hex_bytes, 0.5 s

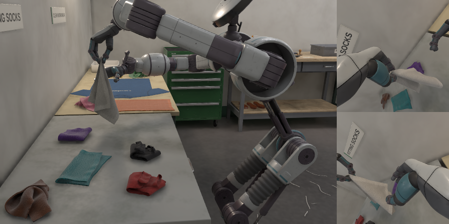R -322 352 1677, 14 27 -95, -99 5 -13, 59, tips 21 18 153, 30 97 155, 6 98 155. L -315 217 1501, -2 92 -38, 100 0 -5, 0, tips 22 -50 152, 29 -69 154, 6 -68 152. Base. Camera 1394, 0 30 95, 100 -1 0

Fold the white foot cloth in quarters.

82288F88083A7018B287080080080080A7F38008007F18007FB8067FD9197F9A94FFF800800800800800800800800800800800800
